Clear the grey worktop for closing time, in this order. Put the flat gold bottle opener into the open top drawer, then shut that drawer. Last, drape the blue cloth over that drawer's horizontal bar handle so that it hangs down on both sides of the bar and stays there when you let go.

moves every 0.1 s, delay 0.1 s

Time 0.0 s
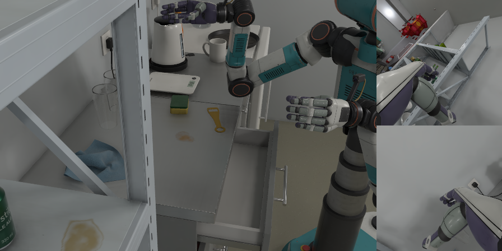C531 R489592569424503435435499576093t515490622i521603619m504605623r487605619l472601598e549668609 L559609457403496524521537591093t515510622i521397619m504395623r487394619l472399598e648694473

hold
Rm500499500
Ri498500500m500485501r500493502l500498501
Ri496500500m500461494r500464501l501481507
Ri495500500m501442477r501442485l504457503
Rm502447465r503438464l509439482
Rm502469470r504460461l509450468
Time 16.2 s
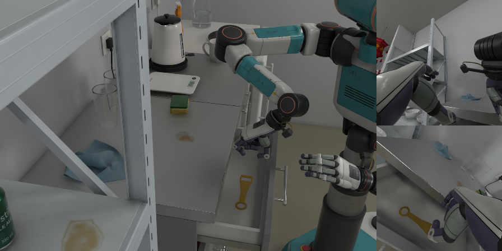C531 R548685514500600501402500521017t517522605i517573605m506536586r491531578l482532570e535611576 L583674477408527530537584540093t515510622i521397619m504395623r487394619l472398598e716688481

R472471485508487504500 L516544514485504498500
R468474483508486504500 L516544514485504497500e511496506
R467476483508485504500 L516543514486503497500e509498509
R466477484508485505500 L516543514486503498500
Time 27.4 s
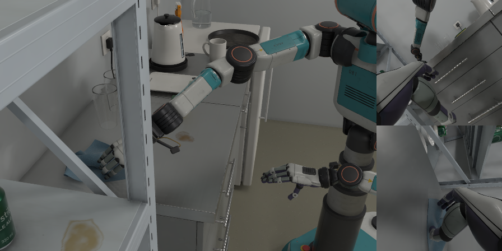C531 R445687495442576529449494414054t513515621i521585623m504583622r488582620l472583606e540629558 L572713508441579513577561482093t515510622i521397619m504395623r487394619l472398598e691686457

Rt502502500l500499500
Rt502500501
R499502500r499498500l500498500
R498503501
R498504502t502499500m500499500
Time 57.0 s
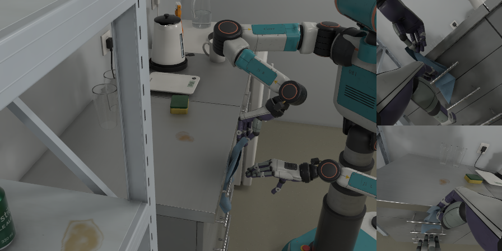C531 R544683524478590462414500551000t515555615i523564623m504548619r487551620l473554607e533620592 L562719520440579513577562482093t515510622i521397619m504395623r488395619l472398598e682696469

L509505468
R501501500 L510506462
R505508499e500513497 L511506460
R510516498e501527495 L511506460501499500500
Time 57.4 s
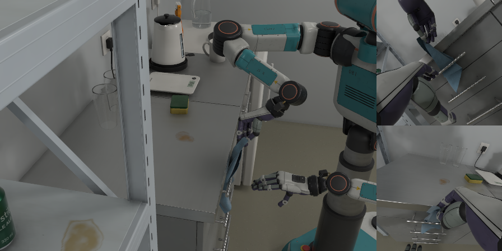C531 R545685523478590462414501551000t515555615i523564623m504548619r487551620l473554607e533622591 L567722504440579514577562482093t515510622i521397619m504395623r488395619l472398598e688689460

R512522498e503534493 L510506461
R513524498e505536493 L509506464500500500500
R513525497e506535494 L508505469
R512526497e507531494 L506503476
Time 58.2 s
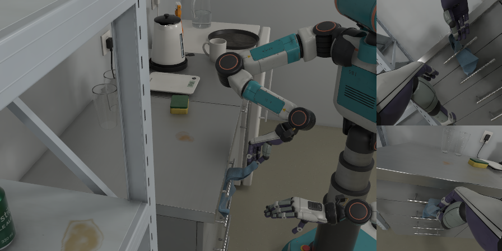C531 R555708521478590462414500551000t515555615i523564623m504548619r487551620l473554607e538650587 L572725482440579514577562483093t515510622i521397619m504395623r488395619l472398598e695680452

R504528500e508519500
R501529500e508518503
R499529500e510522508
R497528501t503507497i498482495e512525513
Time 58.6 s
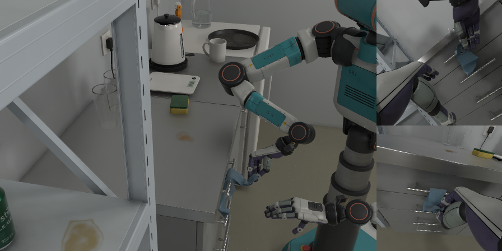C531 R556721521478590462414500551000t515555615i523564623m504548619r487551620l473554607e542659588 L572725482440579514577562483093t515510622i521397619m504395623r488395619l472398598e695680452

R496527502t503510494i497479494m501499500e512524514
R495525502t504514492i497477493m501498500e511520512
R496520502t505517488i497475491m501497498e509515509
R498513501t503511493i497479493m500499500e507510506
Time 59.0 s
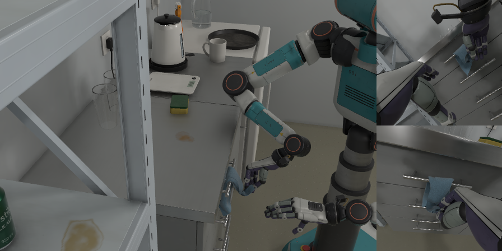C531 R554732522478590462414500551000t516555615i526563623m505547619r487551620l473554607e547668593 L572725482440579514577562483093t515510622i521397619m504395623r488395619l472398598e695680452

R499506501t501506497i495484495m500502501e504505503
Rt501507498i492486496m500499501r500498500l500497499
R500500500i495484495r500497500
hold
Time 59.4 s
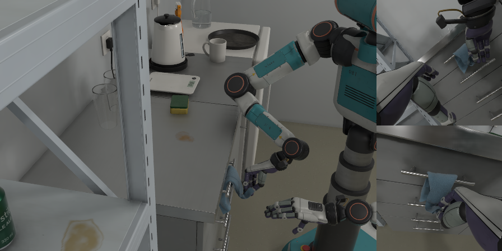C531 R553734522478590462414500551000t515556616i525563623m505546619r487550620l473551606e548669594 L572725482440579514577562483093t515510622i521397619m504395623r488395619l472398598e695680452

hold
hold
hold
hold
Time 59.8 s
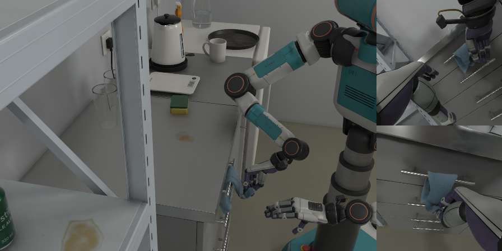C531 R554734522478590462414500551000t515556616i525563623m505545619r487548620l473551606e548669594 L572725482440579514577562483093t515510622i521397619m504395623r488395619l472398598e695680452

hold
Rr500501500l501499500
Rt501496501i497489497m499509503r500507501l499505501
Rt500476506i497503500m499519504r499517501l497515502
Rt500467506i497513500m499530504r500523500l499527501
Rt500462507i497515500m499528505r500521500
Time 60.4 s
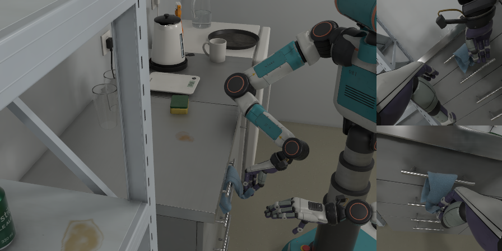C531 R554734522478590462414500551000t517550617i524565623m504551619r487559621l471559608e548669594 L572725482440579514577562483093t515510622i521397619m504395623r488395619l472398598e695680452

Rt499473502i498512500m500516501r501511499
Rt500488500i499505500m500507500r501508499l501506499
Rt500496500
hold
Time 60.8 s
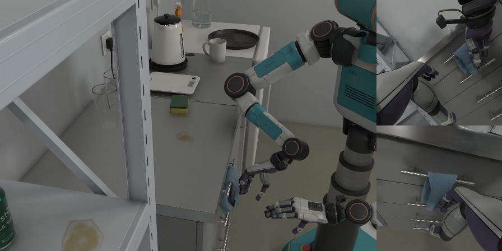C531 R554734522478590462414500551045t515517622i521578623m504576623r487576620l472578607e548669594 L572725482440579514577562483093t515510622i521397619m504395623r488395619l472398598e695680452

Ri500499500
hold
hold
Rm500502500r500503500l500501500
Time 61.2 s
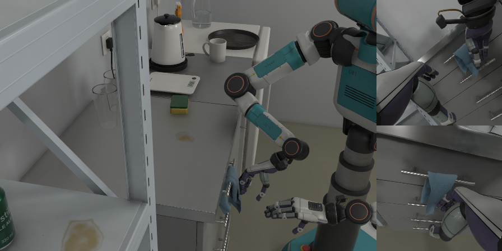C531 R554734522478590462414500551045t515517622i521578623m504577623r488578620l472579607e548669594 L572725482440579514577562483093t515510622i521397619m504395623r488395619l472398598e695680452

Rm500516500r500516500l500514496
Rm501519501r500513500l501513496
Rm501519500r500510500l501511496
Rm500517499r500506500l500510495
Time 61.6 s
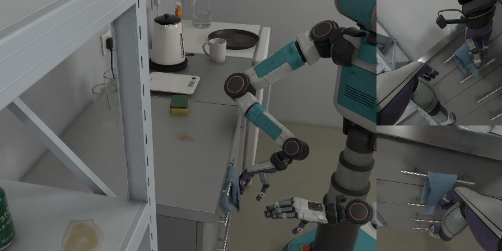C531 R554734522478590462414500551053t515517622i521577623m504593624r488591620l472591603e548669594 L572725482440579514577562483093t515510622i521397619m504395623r488395619l472398598e695680452

Rm500514498r500505500l499510495
Rm500511499r500505500l498509495
Rr500505500l499506497
Rr500505500l499503498
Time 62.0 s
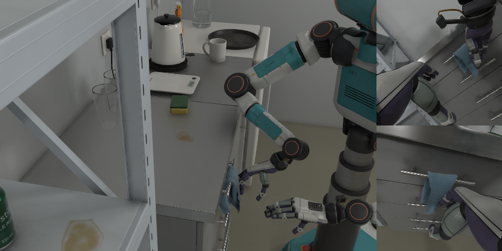C531 R554734522478590462414500551061t515517622i521577623m504609622r488597620l471602598e548669594 L572725482440579514577562483093t515510622i521397619m504395623r488395619l472398598e695680452

Rr500505500
Rr500505499
Rr500506499
Rr500506498
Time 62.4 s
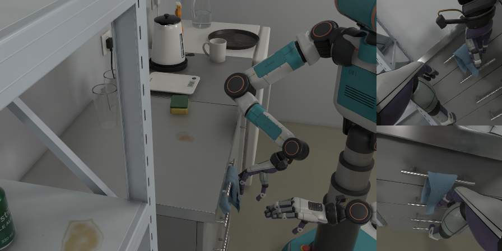C531 R554734522478590462414500551062t515517622i521577623m504611622r487603619l471604597e548669594 L572725482440579514577562483093t515510622i521397619m504395623r488395619l472398598e695680452

Rr500505499
Rr500503499e509512509
Re518523517
R501500500e523526518
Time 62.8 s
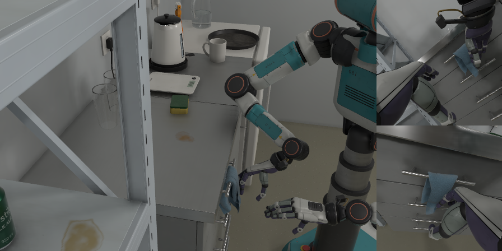C531 R554734522478590462414500551062t515517622i521577623m504611622r487609618l471604597e551673597 L572725482440579514577562483093t515510622i521397619m504395623r488395619l472398598e695680452

R501500501
hold
hold
hold
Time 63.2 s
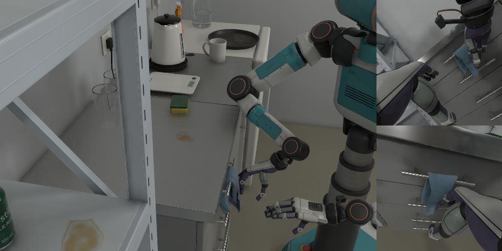C531 R553733522478590462414500551062t515517622i521577623m504611622r487609618l471604597e551673597 L572725482440579514577562483093t515510622i521397619m504395623r488395619l472398598e695680452

hold
hold
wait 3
R502499499500498499500
R510495494501491497500e494492498
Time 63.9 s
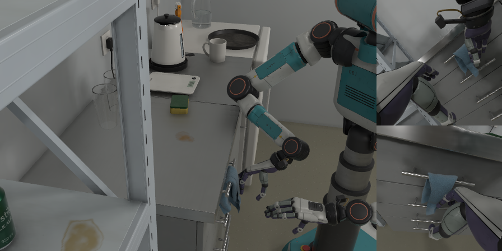C531 R554733521479590462414501550062t515517622i521577623m504611622r487609618l471604597e551673597 L572725482440579514577562483093t515510622i521397619m504395623r488395619l472398598e695680452

R522489490502482494500e487483495
R534484490504474491500e483475494
R542482496506469489500e481470494
R544482505507469489500e481467495
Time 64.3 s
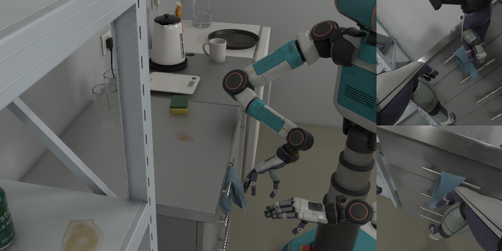C531 R568727518504593464402510516062t515517622i521577623m504611622r487609618l471604597e544663595 L572725482440579514577562483093t515510622i521397619m504395623r488395619l472398598e695680452

R541484512507472491500e484470497
R531487513506479493500e489476498
R518493509504488495500e493485500
R507497504
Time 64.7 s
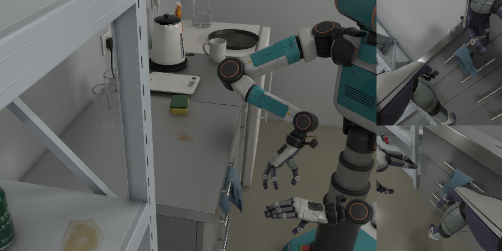C531 R583722523524594477403521486062t515517622i521577623m504611622r487609618l471604597e539653593 L572725482440579514577562483093t515510622i521397619m504395623r488395619l472398598e695680452

hold
hold
hold
hold
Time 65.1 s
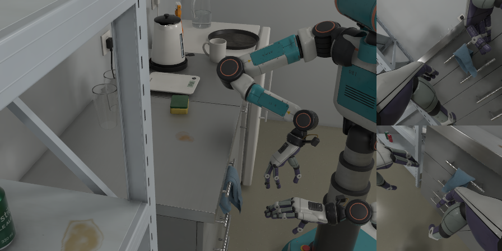C531 R583722523524594477403521485062t515517622i521577623m504611622r487609618l471604597e539653594 L572725482440579514577562483093t515510622i521397619m504395623r488395619l472398598e695680452

hold
hold
hold
hold
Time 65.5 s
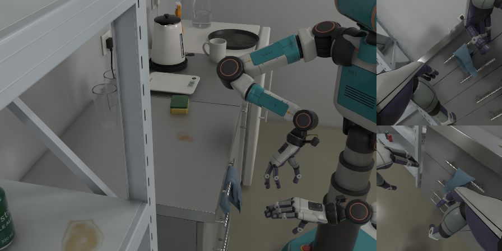C531 R583722523524594477403521485062t515517622i521577623m504611622r487609618l471604597e539653594 L572725482440579514577562483093t515510622i521397619m504395623r488395619l472398598e695680452

hold
hold
hold
hold
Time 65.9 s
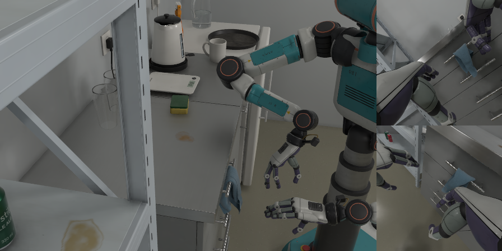C531 R583722523524594477403521485062t515517622i521577623m504611622r487609618l471604597e539653594 L572725482440579514577562483093t515510622i521397619m504395623r488395619l472398598e695680452

hold
hold
hold
hold
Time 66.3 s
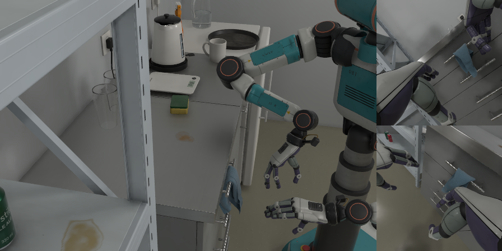C531 R583722523524594477403521485062t515517622i521577623m504611622r487609618l471604597e539653594 L572725482440579514577562483093t515510622i521397619m504395623r488395619l472398598e695680452

hold
hold
hold
hold
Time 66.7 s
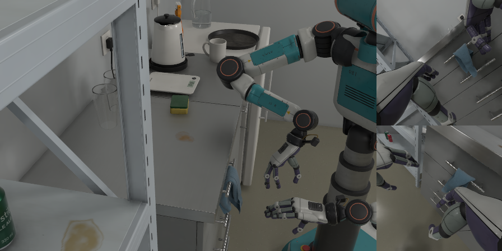C531 R583722523524594477403521485062t515517622i521577623m504611622r487609618l471604597e539653594 L572725482440579514577562483093t515510622i521397619m504395623r488395619l472398598e695680452

done
